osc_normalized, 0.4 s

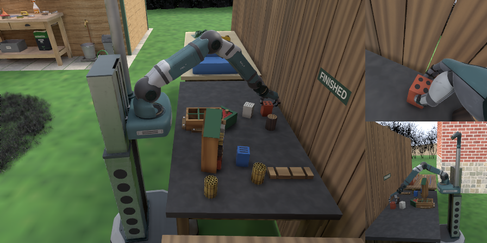R 730 243 895, 8 39 -92, 98 -18 1, 49, tips 15 15 124, 21 78 125, 4 78 125. Base. Camera 141 -942 1599, 6 83 -55, 100 -9 -3

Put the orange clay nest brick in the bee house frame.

[-0.010, -0.003, 0.085, 0.191, -0.051, -0.177, 0.30, 0.000, 0.000, 0.000, 0.000, 0.000, 0.000, 0.000, 0.000, 0.000, 0.000, 0.000, 0.000]
